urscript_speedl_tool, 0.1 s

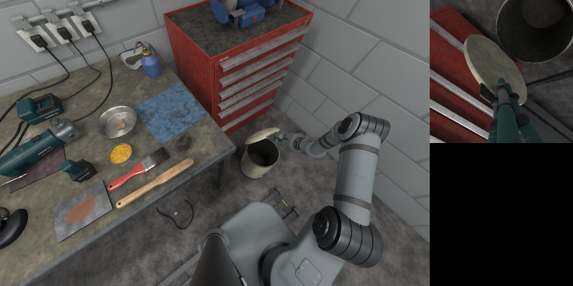R 363 834 458, -28 76 58, 33 65 -69, 2. Base. Camera 1394, 0 89 45, 100 0 0

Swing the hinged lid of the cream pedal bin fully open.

speedl(in_tool([-0.002, -0.187, 0.086, 0.00, 0.00, 0.00]), a=5)
rq_move(254)
set_base([0.000, 0.000, 0.00])
